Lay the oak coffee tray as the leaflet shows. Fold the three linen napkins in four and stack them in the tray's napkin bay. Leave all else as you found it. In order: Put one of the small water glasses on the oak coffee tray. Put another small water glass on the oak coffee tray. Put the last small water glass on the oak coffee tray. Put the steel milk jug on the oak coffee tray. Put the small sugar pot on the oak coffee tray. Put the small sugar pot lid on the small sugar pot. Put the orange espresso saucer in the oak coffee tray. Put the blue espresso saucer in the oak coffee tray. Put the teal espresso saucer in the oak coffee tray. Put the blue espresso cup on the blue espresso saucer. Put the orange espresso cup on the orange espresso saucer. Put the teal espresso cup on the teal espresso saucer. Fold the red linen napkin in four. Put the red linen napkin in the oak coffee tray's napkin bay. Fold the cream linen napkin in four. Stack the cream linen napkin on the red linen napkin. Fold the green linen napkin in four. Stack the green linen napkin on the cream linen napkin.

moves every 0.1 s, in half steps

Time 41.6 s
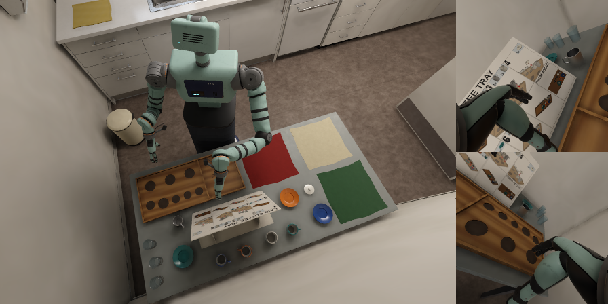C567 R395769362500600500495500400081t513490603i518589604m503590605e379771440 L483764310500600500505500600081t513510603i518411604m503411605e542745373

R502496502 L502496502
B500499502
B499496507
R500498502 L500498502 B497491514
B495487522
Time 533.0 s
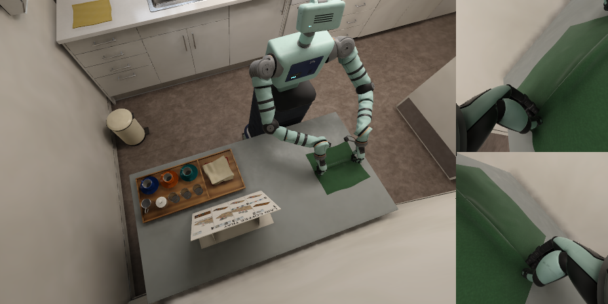C567 R632804347501600499528499404005t513531603i518548605m504550605e555756396 L689804364500600499472501596003t513467604i517453605m503450605e702753459

R498492500t500490501i500509501m500507501
R498490498t500489501i500511501m500509501
R500490498i500508500
R501494496
R501496494
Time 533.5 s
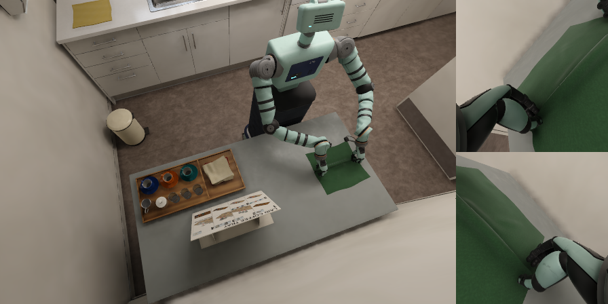C567 R632803346500600500528500404027t513520605i518559605m504559606e555755396 L689804364500600499472501596004t513468604i517453605m503451605e702753459

R501496494
R501498494
R501498496
R501498496
R501500496
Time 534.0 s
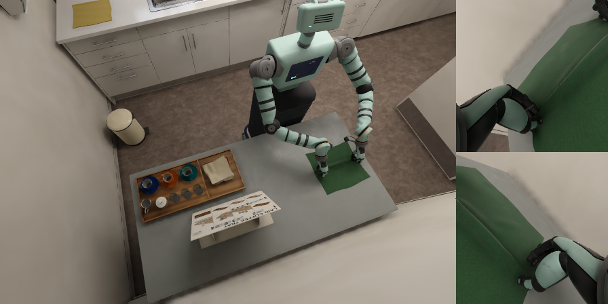C567 R633803344500600500528500404027t513519605i518559605m504559606e556754395 L689804364500600499472501596004t513468604i517453605m503451605e702753459

R501500496
hold
hold
hold
R498500502
R498502502
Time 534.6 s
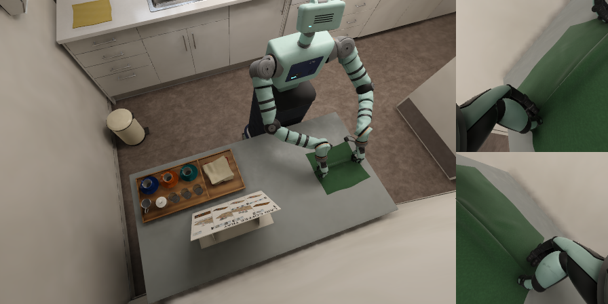C567 R633804344500600500528499404027t513519605i518559605m504559606e557754395 L689804364500600499472501596004t513468604i517453605m503451605e702753459

R500502500
R500502500
Rm500501500
R498502502
Rt500499500
Rm500501500
Rm500501500
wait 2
Rt500503500i500497500m500497500 Lt499500500i500501500m500501500
R497500504t500504500i500495500m500495500 Lt501492497i500506498m500504499
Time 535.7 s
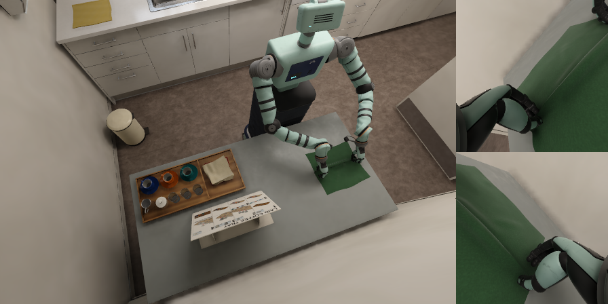C567 R633804344500600500528500404027t513520604i518559605m504559605e557754395 L689804364500600499472501596003t513468604i517453605m503451605e702753459

R497500506t500505500 L500502502t502483492i499512495m500507497
R497502506i500495500m500495500 Lt503477489i499515493m501508497
R497502507t500504500i500495500m500495500
R497502507t500504500i500495500
R497502507t500504500i500495500m500495500 Lm500507497
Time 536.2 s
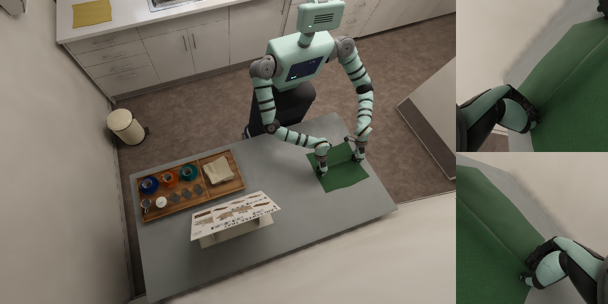C567 R633804345501600500528499404014t513526604i518552605m504552605e556755396 L689804364500600499472501596000t512466603i514454604m504453604e702753459

R495502507t500504500i500495500m500495500 Li502515493
R495502507t500504500i500494500m500495500
Rt500504500i500494500m500495500
Rt500504500i500494500m500495500 Lt500477489i496514493m501506497
Rt500505500i500493499m500495500 Lt499477489i494513494
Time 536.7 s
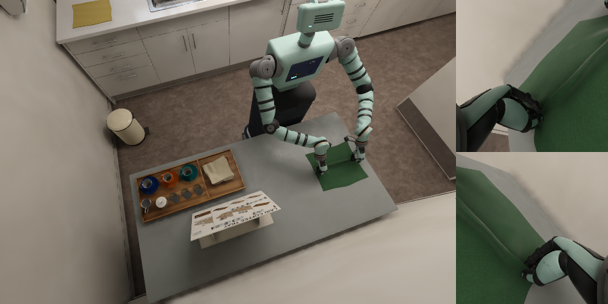C567 R632804346501600499528499404003t513530605i518545606m504545605e555755396 L689804364500600499472501596000t517466603i523455604m504456603e702753459

Rt500505500i500493498m500495500
R498504502t500506500m500495500 Li494514494m500505498
R498504502t501507498i499494498m500497499
Rt502518493i498488495m500494497
Rt503528486i497481490m501490494 Lt499476488m500506497
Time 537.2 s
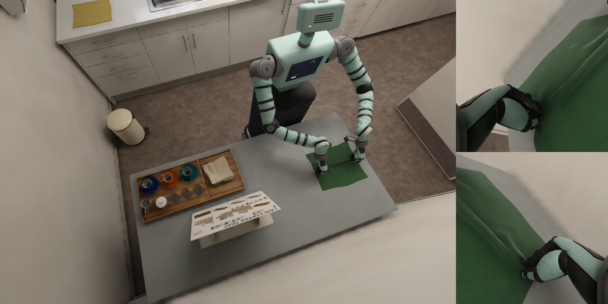C567 R632804346501600499528499404000t512531605i517542605m503542606e555755396 L689804364500600499472501596000t518466604i524456605m504456603e702753459

R498502500t504531485i498480489m501489494
hold
Rm502491495
Ri497481490
hold
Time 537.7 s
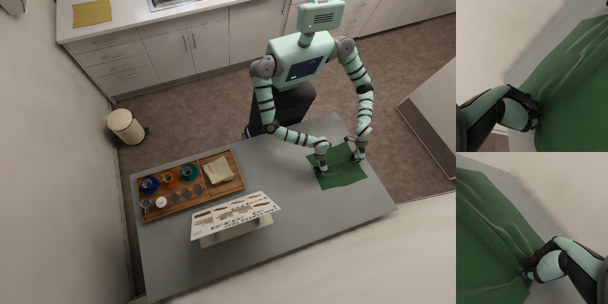C567 R632804346500600500528499404000t512532605i518541605m506541606e556755396 L689804364500600499472501596000t518466604i524456605m504457603e702753459

R498502502
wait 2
R498496502 L500496502
R497486504 L497488504
R497474504502500500500 L497474506502498500500i493514493
R495466505 L497464507m500505498
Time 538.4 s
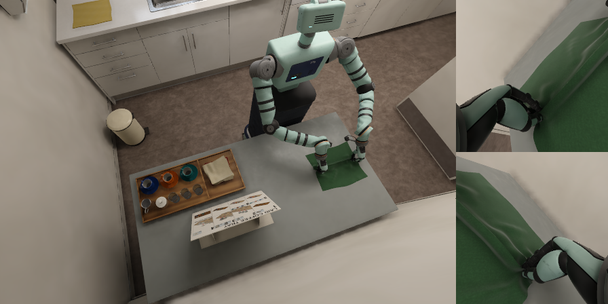C567 R632802346500600500528500404000t512532605i518540605m507541606e555755396 L689802365500600500471500596000t515463603i522455605m504459602e703752459

R494460509502498500500 L496458509502500498500i494516492
R492458511 L494458511504500501500i499519491
R492458511502500502500 L493458513504498501500t503481490
R493458515502500502500 L493458515504498501500t502481490
R493460517502498500500 L493460517
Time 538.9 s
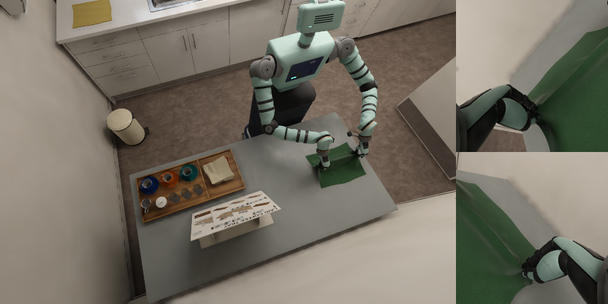C567 R631791349499600502529502404000t512532605i519540605m507541606e553755395 L688791368500600502470498595000t514461602i517451606m503459603e706749460

R490462519504498501500e493496495 L490460519504500501500
R488462520e495496495 L490460520
R488460520e496498497 L490460520502498500500
R488460520502498500500 L490460520504498501500i499522490m501504498
R488462520504498503500 L488462520
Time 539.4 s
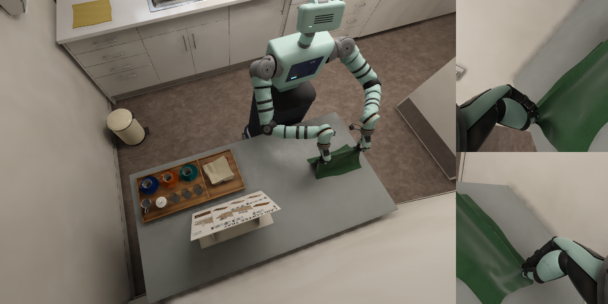C567 R628781354499600504530504405000t512532605i519540605m507541606e551755395 L685781373499600505469495595000t513459601i517450606m504461602e709746461

R488464520 L488462520502498500500
R488464522504498501500 L488462522502498500500
R487468526 L487466524504500501500
R485472528502500500500 L487472528504500501500
R484478530502500502500 L484478532
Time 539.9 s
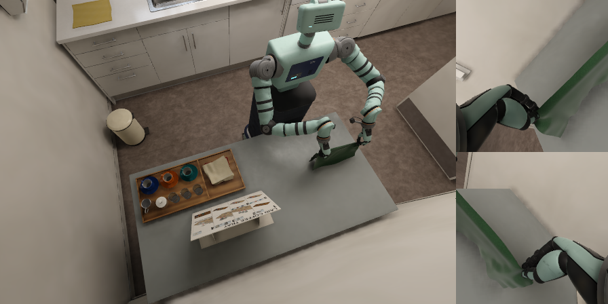C567 R625772361498600506531507405000t512532605i519540605m507541606e551756396 L682772379498600507469493595000t513458601i519451606m504461602e712742462

R481484533504500503500 L481482535504500501500
R479486537 L481486537
R479488537502500500500 L479490537504500501500
R479490537504500501500e495514513 L478490539504500501500
R480492539e491506504 L480490539504500501500
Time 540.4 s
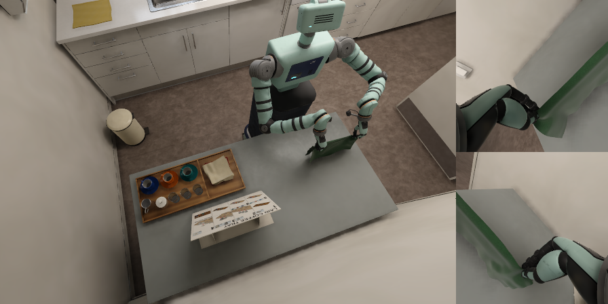C567 R620769370498600509531509405000t512532605i519540605m507541606e551761400 L677769389498600509468491594000t513458601i519452606m504461602e714740466

R480492539502500502500e486500497 L480492539
R479490537504500503500e489504502 L481492537504500501500
R479490537e488502500 L481490537
R479490537e480490488 L479490537504500501500
R478490539504500501500e475478473 L478490539
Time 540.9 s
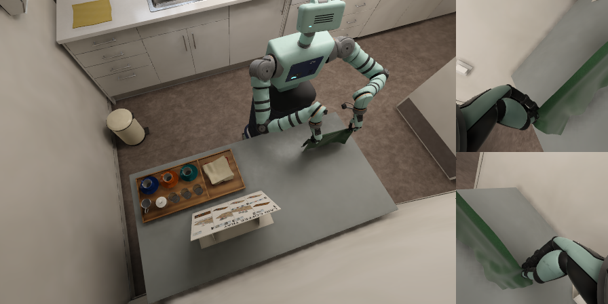C567 R615767381497599510531511406000t512532605i519540605m507541606e546761400 L672767399497599511469488594000t513458601i519451606m504461602e716738469

R479492537e471464460 L480490539
R482492531504500503500e472454456 L483492534504500501500
R485492528e477452459 L485492526
R488492522504500501500e483460470 L488494520
R491494515e488472479 L491496517
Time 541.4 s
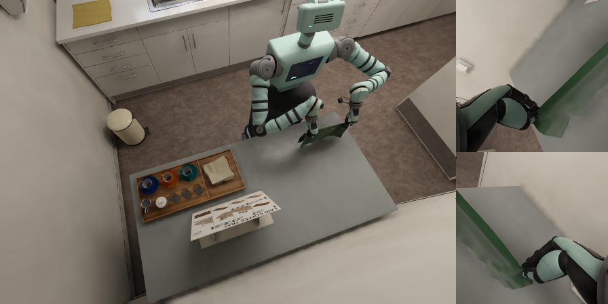C567 R611766389496599512531513406000t512532605i519540605m507541606e540751390 L668766408496599513469487594000t513458601i519452606m504461601e718736471

R494496509e494484489
Re499496496 L499496504502500500500
hold
R498496500
hold
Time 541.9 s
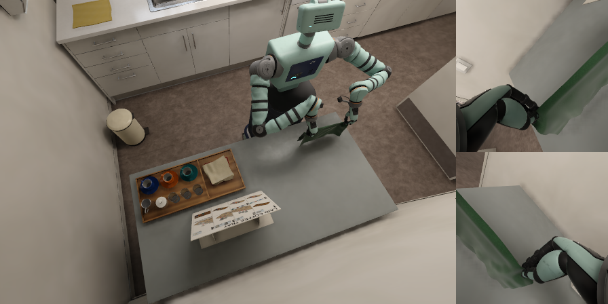C567 R610766390496599513531514406000t512532605i519540605m507541606e539748388 L667765408496599514469486594000t513458601i519452606m504461601e718735471

hold
hold
hold
hold
hold
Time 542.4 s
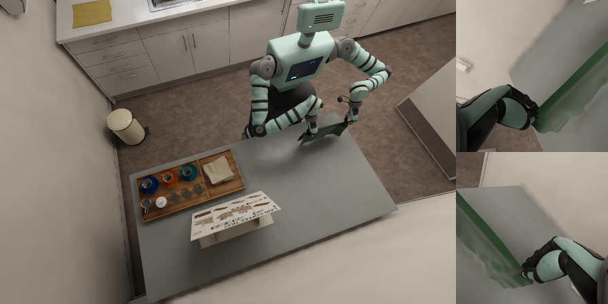C567 R610765390496599513531514406000t512532605i519540605m507541606e539748388 L667765409496599514469486594000t513458601i519452606m504461601e718735471

L498498502
hold
hold
hold
hold
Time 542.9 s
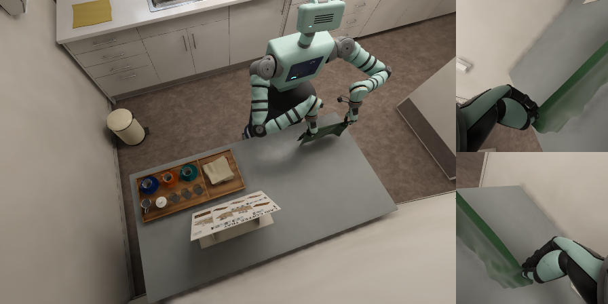C567 R610765390496599513531514406000t512532605i519540605m507541606e539748388 L667766409496599514469486594000t513458601i519452606m504461601e718735471

hold
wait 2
R498502500 L500502500
R498508498502500500500e497508506 L501508496
R501514494e497508507 L501514494502500502500
R501518492502498500500e496514511 L501518494
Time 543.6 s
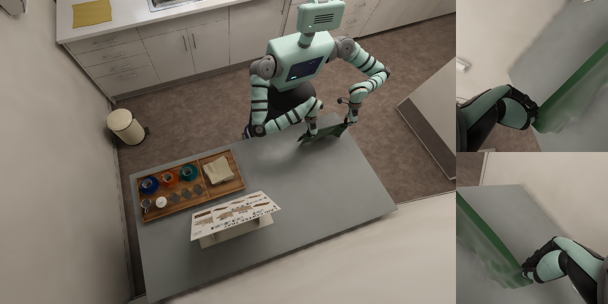C567 R611768389495599514531515406000t512532605i519540605m507541606e538749389 L668768408495599515469485594000t513458601i519452606m504461601e718737471

R500522490504498501500e495510507 L504522491502498500500
R501524486504500503500e493504503 L504524489504500501500
R503520482504500501500e497504504 L505520483504500501500
R506516479506500501500e501508506 L506516479504500501500
R506514477506500501500 L508512477504500503500
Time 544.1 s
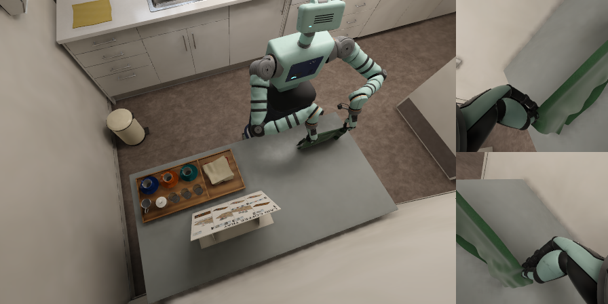C567 R612774384493598519531520407000t512532605i519540605m507541606e538751390 L669774403494598518469481593000t513458601i519452606m504461601e715741470

R507510475504500501500 L509508473504500503500
R507508473504498501500 L509508473506500501500
R508508471506500501500 L509508473506500501500
R506510471506500501500 L510508471504500501500
R505510472504500501500 L510508471504500501500
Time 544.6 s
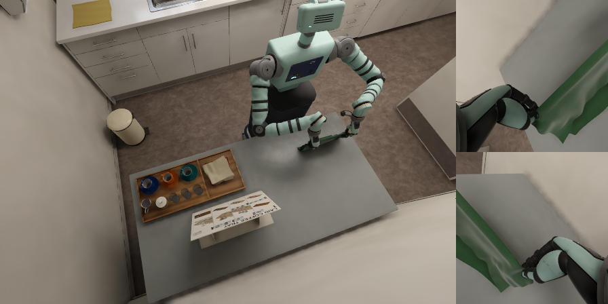C567 R615778376492597524531525408000t512532605i519540605m507541606e540752391 L672778396492597524469475592000t513457601i520451606m504461601e713742465

R507510475504500501500 L509510473504500501500
R509512475504500501500 L511512476504500501500
R507514475504500501500 L510514478
R504516476 L508516477502498500500
R504518478502500500500 L506516479504498501500
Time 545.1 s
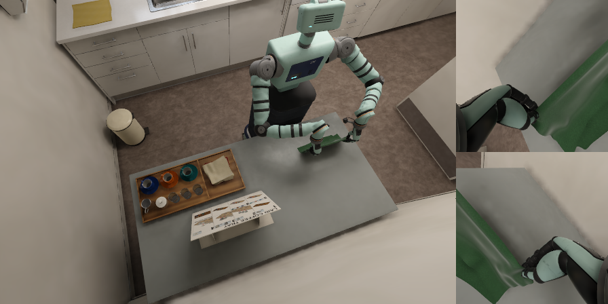C567 R617782369490596528530529409000t512532605i519540605m507541606e543752391 L675783389491596528470471591000t513457601i520451606m504461601e710744461

R504518478504500501500e516512511 L506518479
R504518478e518514512 L508518479502500500500
R506520479502500500500 L508518479502500500500
R504520478502500500500 L506518479502500500500
R504520478502500500500 L508518477502500500500
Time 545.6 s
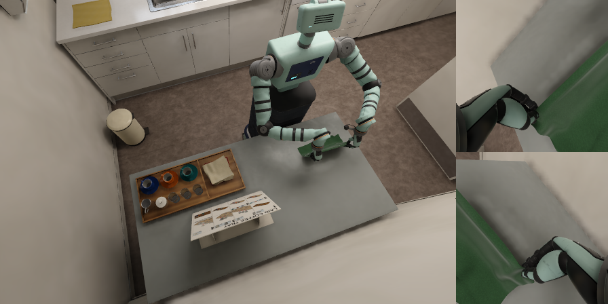C567 R619788363489594531530533410000t512532605i519540605m507542606e546753392 L676789382489595531470467590000t513457601i519451606m504461601e706746457

R504520478502500500500 L508518479502500500500
R506518479 L508518481
R504518480500500500500 L506520481500500500500
R504520480 L508520481
R504522480 L506518481
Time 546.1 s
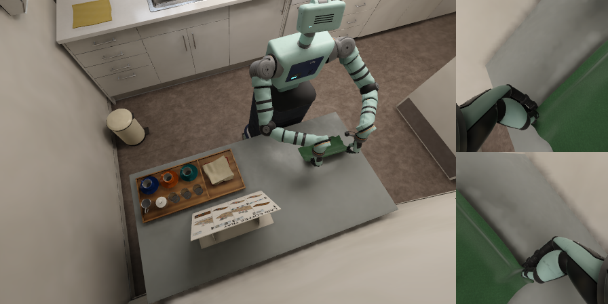C567 R621795357488594533530535411000t512532605i519540605m507542606e550752392 L678795376489594533470465589000t513457601i519451606m504461601e703747453

R504522480 L506518479
R504520480 L508518479
R504516480 L508518481
R506512481498500498500 L508512481
R503508482496500497500 L507506483496500497500
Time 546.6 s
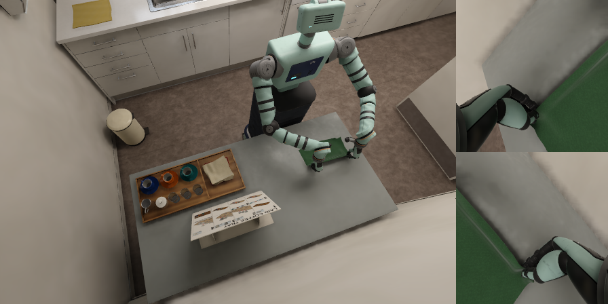C567 R623800351489594532530534411000t512532605i519540605m507542606e554751392 L680801371489594533470465589000t513457601i519451606m504461601e699748449

R500504488 L505502487
R500502492 L501500492
L501498496498500500500
R498496500
R498496500
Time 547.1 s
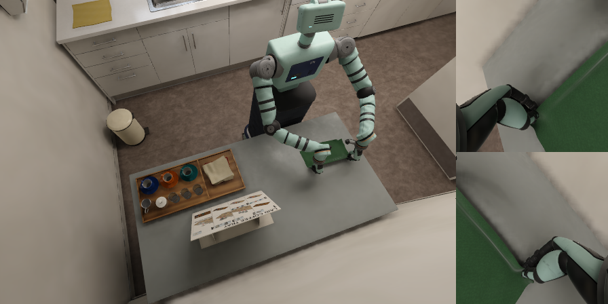C567 R624802349489594531530533411000t512532605i519540605m507542606e555750392 L681802368490594531470467590000t513457601i519451606m504461601e697748448

hold
Rt504529486i497482490
R498496502498500500500t503521491i498490495m497495496 Lt502493496i497515493m500497501
Rt501504497i499504500m497505499 Lt500508502i498502498m500490503
R498494500t501492499i500515501m498513500 L500494502498498500500t500519504i499493499m499485504
R498494500498500500500t501489500i500514500m499513500 L500492502496498499500t500522504i499492499m499486503
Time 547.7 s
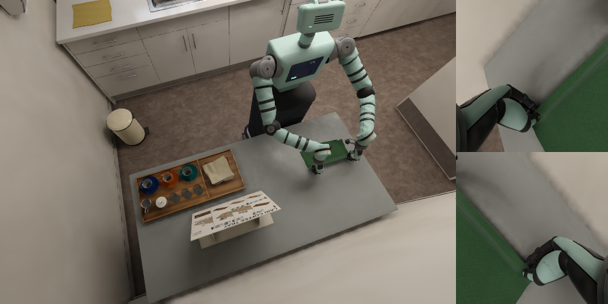C567 R624801349489595530530532410006t512531604i518548606m504549605e555750392 L681802368490595530469468590003t513466603i518448605m504453604e698748448

R498494500494500497500t501486501i499515499m499512500 L500494500494500497500t499522503i499492499m499488502
R501494496489500496500t500493501i499507500m499505500 L501494496491502496500t499510501m500490501
R502494490483500495500t500498500i499502500 L502494490483500495500t500502500i500499500m500492501
R502494488477500492500 L503494486477500494500m500494501
R504492489475500491500 L503490486475500491500i501502501m500498501
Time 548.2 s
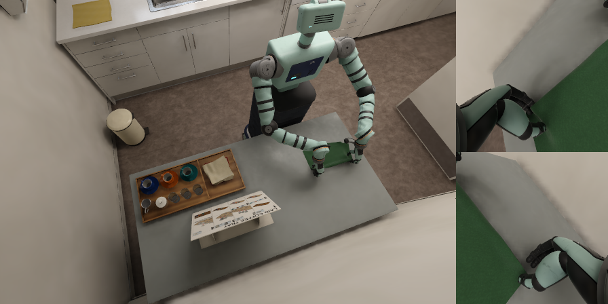C567 R625801346494599516531516407023t513522604i517557605m503557606e552752392 L683801365494599516469483593025t513479604i517442605m503440605e699750451

R504484489477500492500 L502484488477500492500m500502500
R499468496479494492500 L499468496479506494500i500501500m500503500
R495456507481486492500 L494454501481514494500
R490462519489478496500 L487460504487520495500
R487474526496474497500 L481474505494526499500m500501500
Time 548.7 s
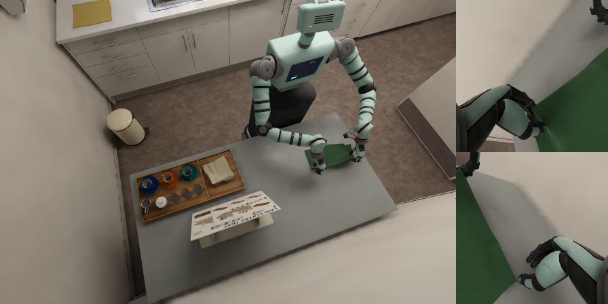C567 R624793346500600499544500410023t513522604i517557605m503557606e544753392 L681793363500600500480500598023t513479604i518443605m503443605e703750456

R486482530500474500500 L481482505498528500500
R487484528500474500500 L479482504500528500500
R487484524500476500500 L481484505502524500500
R490488520502480500500e475488491 L485486505500520500500
R493490517502484500500 L489490504500514502500
